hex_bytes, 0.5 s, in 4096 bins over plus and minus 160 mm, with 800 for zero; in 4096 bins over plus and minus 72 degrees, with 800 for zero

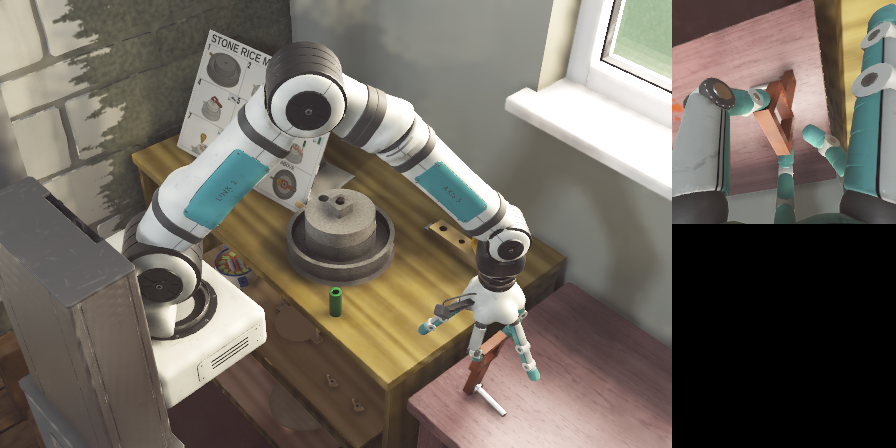R 257 1099 956, 0 100 0, 50 0 87, 54, tips 0 -36 145, 103 -34 138, 17 23 143, -22 35 147, -99 -32 141. Base. Camera 1199, 0 66 76, 100 0 0

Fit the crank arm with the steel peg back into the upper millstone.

803801773800800800C078008008007CA8148258008008007FE7F37FA80F80380E800800800
